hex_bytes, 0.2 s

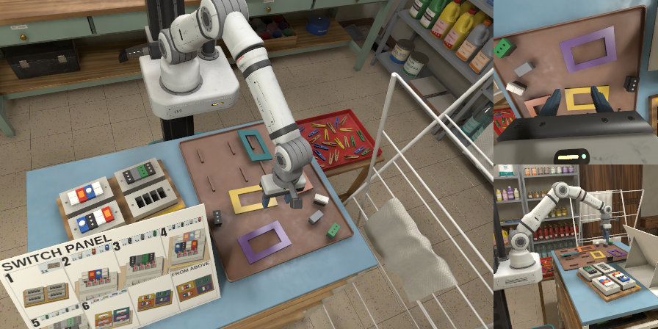R 168 812 457, 0 100 0, -96 0 -29, 58. Base. Camera 1779, 8 81 58, 99 -10 0

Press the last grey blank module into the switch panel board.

8C45B68358007EE64779C800800800
